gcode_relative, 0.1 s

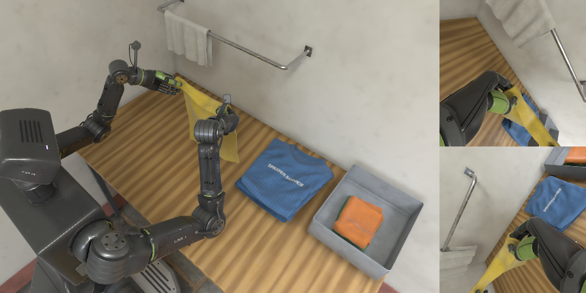R 605 -89 1214, 51 82 -26, 63 -57 -53, 0, tips 14 43 122, 21 56 125, 4 56 124, -13 52 122, -28 54 109. L 606 126 1207, 50 -82 -28, -63 -56 54, 0, tips 15 -44 121, 21 -58 125, 4 -58 124, -12 -54 122, -28 -56 110. Base. Camera 22 -596 1924, 48 43 -76, 66 -75 0

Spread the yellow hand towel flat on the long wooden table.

T1 G91 G1 X7.4 Y0.8 Z0.4 A-0.6 B1.2 C0.4 S0.0
T2 G91 G1 X7.5 Y0.8 Z0.7 A0.2 B1.3 C0.1 S0.0
